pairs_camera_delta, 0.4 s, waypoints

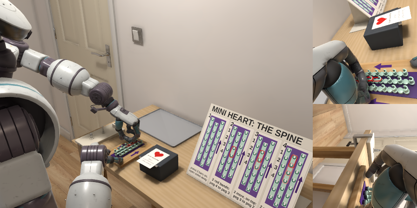R -189 227 1388, 55 28 79, -71 -34 62, 43, tips 13 16 152, 22 103 153, 8 55 93. L -120 169 1468, 8 93 37, -97 -1 25, 0, tips 24 -49 133, 28 -63 135, 9 -56 79. Camera 832, -5 -90 -44

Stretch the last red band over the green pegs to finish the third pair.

R: position x=+1 y=+14 z=+8 rotation rx=-1.9 ry=-0.2 rz=+0.3 grip=-1 thumb thumb_x=+11 thumb_y=+0 thumb_z=+1 index index_x=+5 index_y=-4 index_z=+1 middle middle_x=+0 middle_y=+0 middle_z=+0 | L: position x=+0 y=+0 z=+3 rotation rx=-0.5 ry=-13.5 rz=-6.3 thumb thumb_x=+3 thumb_y=-17 thumb_z=-10 index index_x=+4 index_y=+16 index_z=-11 middle middle_x=+0 middle_y=+0 middle_z=+0
